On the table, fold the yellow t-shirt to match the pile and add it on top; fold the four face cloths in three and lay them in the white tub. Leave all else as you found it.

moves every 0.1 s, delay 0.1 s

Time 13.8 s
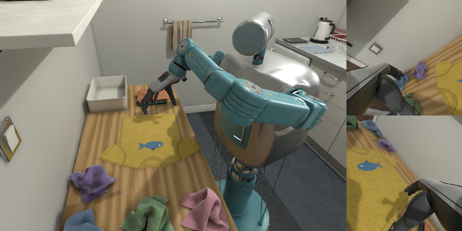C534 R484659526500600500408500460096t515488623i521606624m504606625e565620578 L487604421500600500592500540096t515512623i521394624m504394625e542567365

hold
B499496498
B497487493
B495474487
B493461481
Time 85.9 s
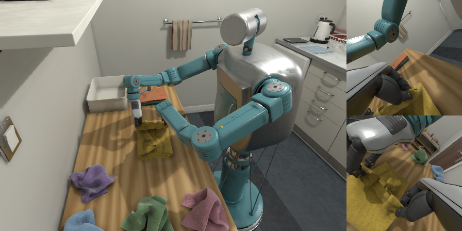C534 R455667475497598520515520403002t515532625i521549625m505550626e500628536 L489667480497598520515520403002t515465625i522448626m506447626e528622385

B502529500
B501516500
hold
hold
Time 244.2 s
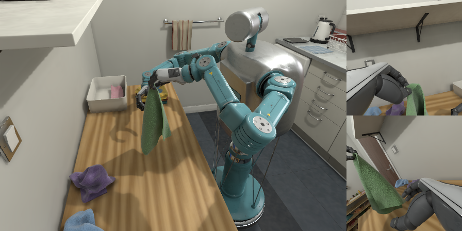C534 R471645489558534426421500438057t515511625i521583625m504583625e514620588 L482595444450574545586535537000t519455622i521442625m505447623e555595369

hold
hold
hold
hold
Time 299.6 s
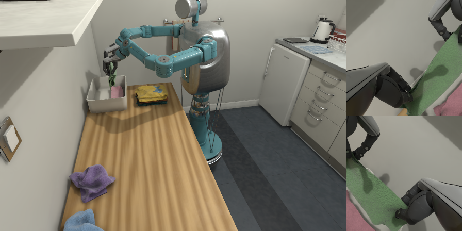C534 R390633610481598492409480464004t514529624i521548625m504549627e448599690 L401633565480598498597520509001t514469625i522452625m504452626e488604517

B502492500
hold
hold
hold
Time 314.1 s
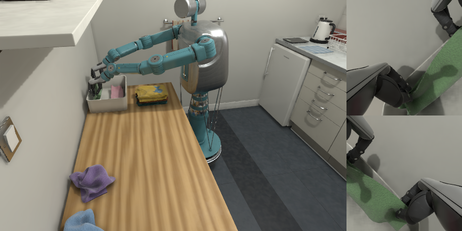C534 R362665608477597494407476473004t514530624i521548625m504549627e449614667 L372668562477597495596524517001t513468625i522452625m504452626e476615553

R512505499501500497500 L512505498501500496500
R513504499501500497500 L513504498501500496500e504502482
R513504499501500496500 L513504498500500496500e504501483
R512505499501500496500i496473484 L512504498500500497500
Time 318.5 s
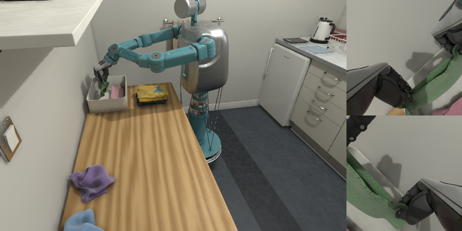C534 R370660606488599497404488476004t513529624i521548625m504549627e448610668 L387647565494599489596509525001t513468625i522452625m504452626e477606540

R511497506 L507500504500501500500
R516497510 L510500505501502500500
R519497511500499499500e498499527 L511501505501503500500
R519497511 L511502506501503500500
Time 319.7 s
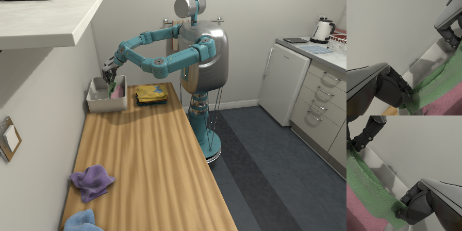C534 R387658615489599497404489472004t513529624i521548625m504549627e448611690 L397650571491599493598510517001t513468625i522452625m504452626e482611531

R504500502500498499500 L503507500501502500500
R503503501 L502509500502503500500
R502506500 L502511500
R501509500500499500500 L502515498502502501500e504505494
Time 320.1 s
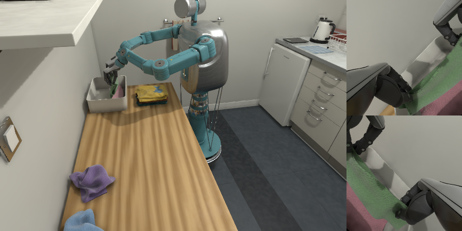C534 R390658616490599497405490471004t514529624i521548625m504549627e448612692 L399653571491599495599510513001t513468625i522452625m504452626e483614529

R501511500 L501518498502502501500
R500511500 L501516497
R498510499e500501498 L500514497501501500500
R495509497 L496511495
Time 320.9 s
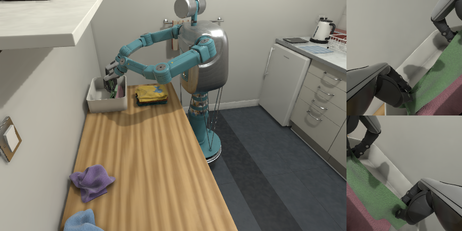C534 R386666614489599497406489469004t514529624i521548625m504549627e448615689 L396664568490599499599511511001t514468625i522452625m504452626e485618529

R486507493 L487508492500500502500
R487507494500500502500 L488509493
R488508494499500502500 L489509493499500502500
R489508495499500502500 L489509494499500502500
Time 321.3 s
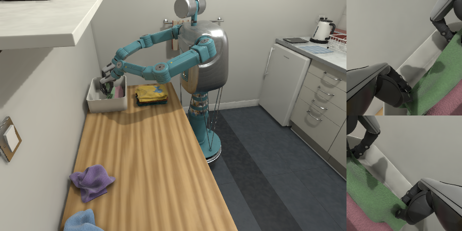C534 R381668611488599497406488469004t514529624i521548625m504549627e448616682 L390668565488599499599512511001t514468625i522452625m504452626e484619532

R489508495499500502500 L489509495500500502500
R489508495500500502500 L489510494500500502500
R489509496500500502500 L490510495500500502500
R492507497499500502500 L492507496499500502500
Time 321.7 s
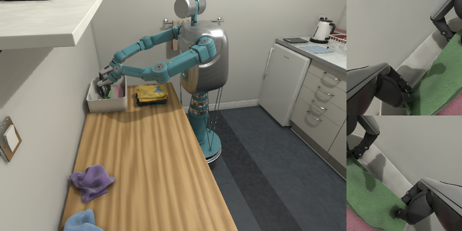C534 R376672608486599496406485469004t514529624i521548625m504549627e449617677 L385672563485599498598515511001t514468625i522452625m504452626e483620535

R494505498 L494505497
R497502499500500501500 L497503498500500501500
R499501500 L499501499
hold
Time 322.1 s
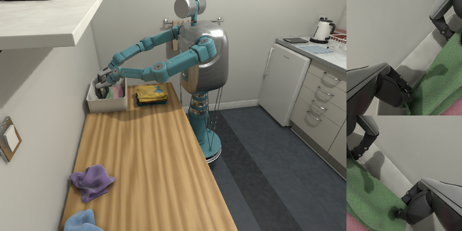C534 R373674607484599495406483469004t514529624i521548625m504549627e449618673 L383674561484599498598516511001t514468625i522452625m504452626e482621538

hold
R496500499499500501500 L496500498500500501500
R493501498499500502500 L493500497499500503500
R490503497499500503500 L490501497499500504500
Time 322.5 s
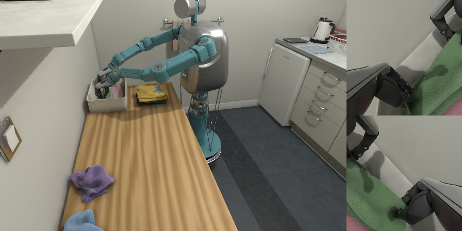C534 R372674607483598495406482469004t514529624i521548625m504549627e449619673 L382674561483599498598517511001t514468625i522452625m504452626e482621539

R489504497499500504500 L489503496499500504500
R492505498499500505500 L491505497500500505500
R496506499498500505500 L495506498500500505500
R498508500498500505500 L498509499499500505500
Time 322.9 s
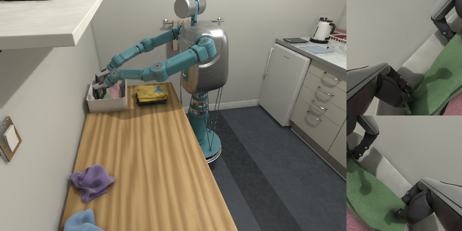C534 R368676606478597493407477470004t514530624i521548625m504549627e450620669 L377675560477597497597523510001t514468625i522451625m504452626e481621542

R499510500498500505500 L500511500499500505500
R500510500499500504500 L501511500499500504500
R500507500499500503500 L501508499500500503500
R500504501 L500504500500500502500
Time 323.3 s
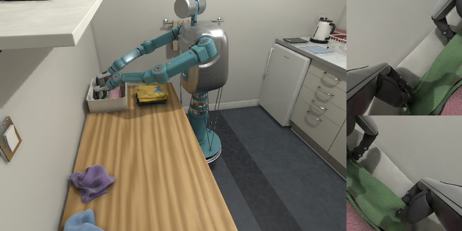C534 R367680605472596491409470470004t514530624i521548625m504550627e451623669 L377679560471596496595529510001t514468625i522451625m504452626e482625542

R500502501 L500501500
hold
R500500500
Rt506542480i496473484 Lt507457479i496527484
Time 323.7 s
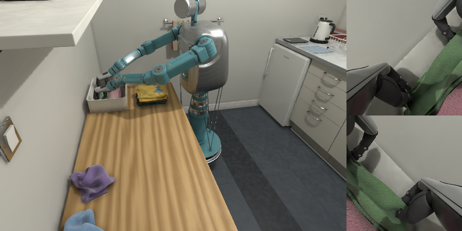C534 R367681605471595490409469471004t514530624i521548625m504550627e452624669 L377680560469595496595531510001t514468625i522451625m504452626e483626542

Rt505530489i498486493m501495495 Lt505470488i498514493m500503496
R501499500t502503499i500515502m500520501 Lt502498498i500486502m500488499
Rt501482500i500532501m500526499 L501499500500500501500t502520500i501468501m500470500
R502499501500499501500t501477500i499530499m500529499 L502499500t502526500i502469499m500473500
R503499500t501478500i499523497m500519498 L503499501i501477497m500481499
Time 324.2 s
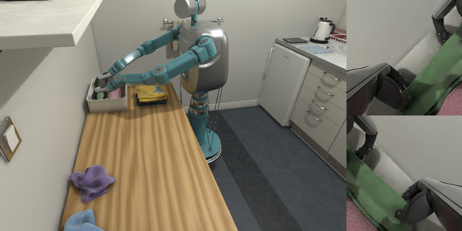C534 R368680606470595490410469471032t515523624i522570627m504571627e452624670 L377680559468595496594532510030t515476625i521430627m504431626e483626542

R502499500t500492500i499508499m500508499 Lt500509499i500492498m500490499
R502499500i500502500e498497503 L502499500t500501500i500499500m500495500
R502499501t500501500e498497504 L502499500m500498500
R502498501i500499500e499499504 L502499501500500501500
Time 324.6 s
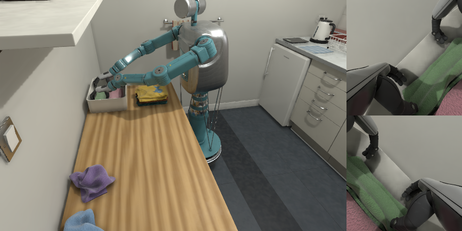C534 R369680606470595490410468470059t515510624i521584625m504583625e451624672 L378680560468595496594532510058t515490624i521416625m504417625e484626540

R503498500500500501500e500500503 L502499501e501498496
L503499501
R502499500
L502500500
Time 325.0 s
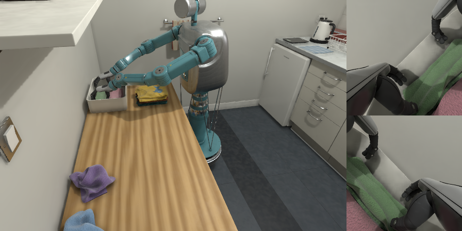C534 R370679606469595490410467470058t515510624i521583625m504583625e451624673 L379679560467594496594533510057t515490625i521417625m504417625e484626538

R501499500
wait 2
R500500500
hold
R500499500t500503500i500497500m500497500 L500499500t500497500i500503500m500503500
R501493501500500499500t500506500i500496500m500498500 L501493501500500499500t500496500m500501500
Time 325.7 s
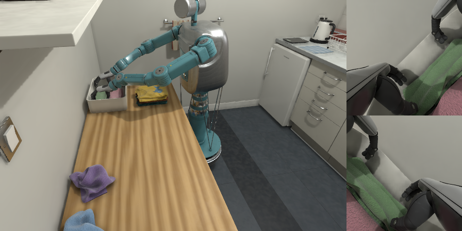C534 R370679606469595490410467470058t515511624i521583625m504583625e451624674 L380679560468595496594533510057t515490625i521417625m504417625e484626538

R502486501500499498500t500502500i500498500m500498500 L502485501501500498500t501488499i499508500m500504500
R504478501501499497500t500506500i500496500m500497500 L504477502501500497500t500498500i500502500m500501500
R506474501501499495500t500499500i501500500m500499500 L506473501501500495500t500502500i500499500
R508472502501499495500i500501500 L508472502501501494500
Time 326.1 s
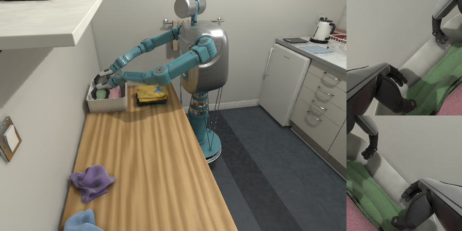C534 R371674606471595490410470469050t515515624i521580625m504580626e450621676 L381674561470595497595530511045t516482624i521423625m504420625e484624535

R509473503502499495500 L509473503500501494500i500498500
R511474503502499494500 L511474503500500494500
R512474502502499494500e495481509 L513474503501500494500
R514475503502499494500 L515474503501501494500e501484488
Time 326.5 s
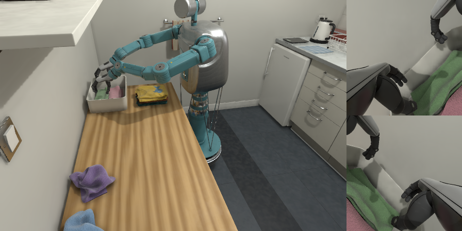C534 R375662607479597492408477467051t515514624i521580625m504580626e448614681 L385662562478598498597522510051t515486624i521420625m504420625e484618531

R515475504502499495500 L517475504501501494500e501484489
R517476505502499495500 L519476504500501494500e502486490
R518478504502498494500 L520479505500501494500e502489491
R515483504502499495500 L516483504501500496500e502491493
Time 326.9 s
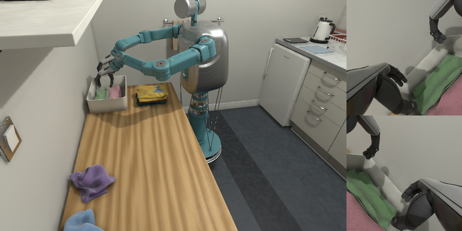C534 R382651609486599494407485465052t515514624i521580625m504580626e446607685 L393651563486599499599514509051t515486624i521420625m504420625e485612526

R511489503502499497500 L512489503501500497500
R506494501 L506494501
R502499500500500499500
L500500500
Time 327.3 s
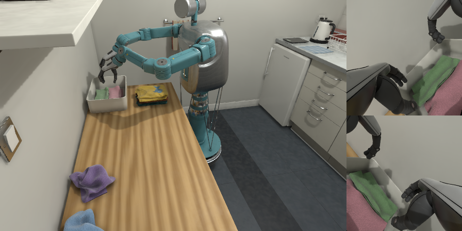C534 R387646610491600497407490463052t515514624i521580625m504580626e446604687 L398646564491600500599509509051t515486624i521420625m504420625e486609523

hold
R500500500
B500504500
B499511500
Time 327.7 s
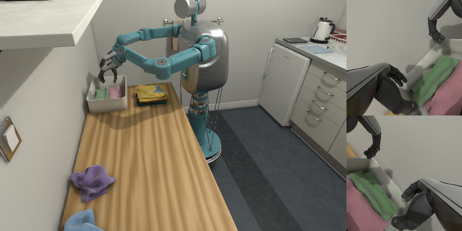C534 R387646610492600496407491464052t515514624i521580625m504580626e446604687 L398646564491600500599509509051t515486624i521420625m504420625e486609523

B498518500
B498525500
B498532500
B497539500
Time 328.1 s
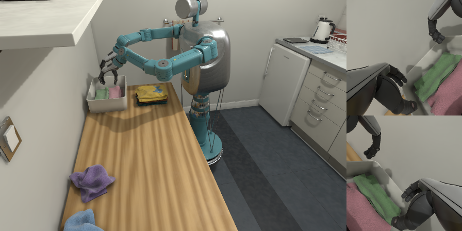C534 R390646603492600496407491464052t515514624i521580625m504580626e448604680 L400646558491600500599509509051t515486624i521420625m504420625e488609516

B497545500
B496550500
B496554500
B495559500
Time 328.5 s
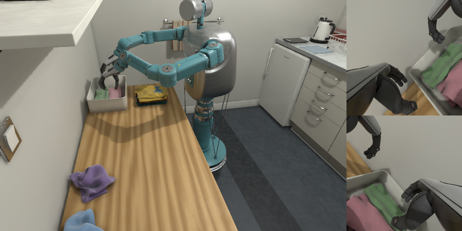C534 R396646585492600496407491464052t515514624i521580625m504580626e454604662 L406646539491600500599509509051t515486624i521420625m504420625e494609498

B495563501
B495566501
B495567500
B495569500
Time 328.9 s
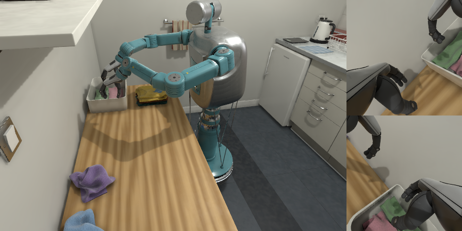C534 R404646558492600496407491463052t515514624i521580625m504580626e463604635 L415646512491600500599509509051t515486624i521420625m504420625e502609471

B495570500
B494570500
B494569500
L500500501 B495567500
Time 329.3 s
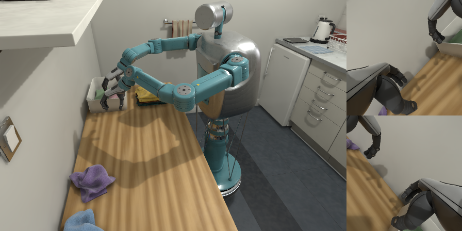C534 R414646528492600496407491463052t515514624i521580625m504580626e472604605 L424646482491600500599509509051t515486624i521420625m504420625e512609441

B495564500
B495561501
B496557501
B496553500
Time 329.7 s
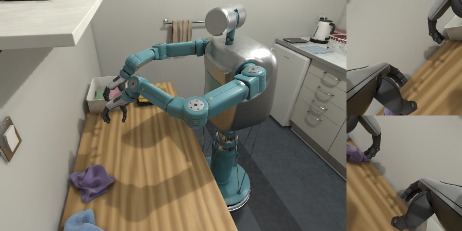C534 R423646500492600496407491463052t515514624i521580625m504580626e481604578 L433646455491600500599509509051t515486624i521420625m504420625e521609414

B496548500
B497542500
B498536500
B498529500
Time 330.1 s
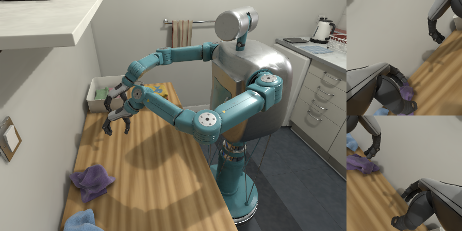C534 R429646479492600496407491463052t515514624i521580625m504580626e488604557 L440646434491600500599509509051t515486624i521420625m504420625e528609393

B498522500
B499515500
B499508500
hold
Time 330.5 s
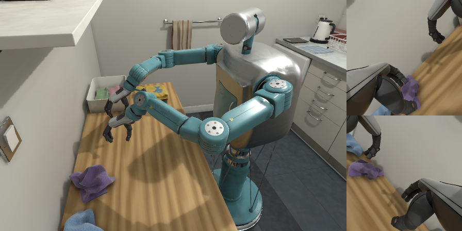C534 R433646469492600496407491463052t515514624i521580625m504580626e491604547 L443646424491600500599509509051t515486624i521420625m504420625e531609383

hold
hold
hold
hold
